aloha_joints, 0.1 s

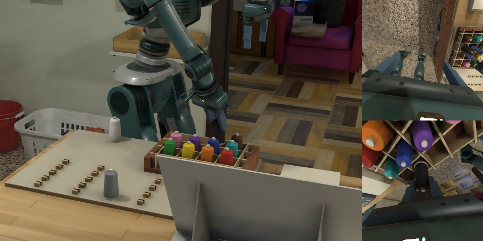R joints -50 132 1 100 -11 30 80, 427 -341 132, 13 42 -90, -95 30 0, 33. L joints 104 2 -89 84 -76 92 -97, 410 -75 324, 0 0 -100, 0 -100 0, 110. Torso joints 467. Base. Camera 1154 -1819 772, -47 81 -36, 86 51 3
[1.813, 0.033, -1.561, 1.466, -1.332, 1.612, -1.700, 1.00, -0.872, 2.306, 0.023, 1.751, -0.184, 0.516, 1.399, 0.30, 0.467, 0.000, 0.000, 0.000]

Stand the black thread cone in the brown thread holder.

[1.813, 0.033, -1.561, 1.467, -1.332, 1.612, -1.700, 1.00, -0.955, 2.292, 0.065, 1.723, -0.181, 0.485, 1.375, 0.00, 0.467, 0.000, 0.000, 0.000]
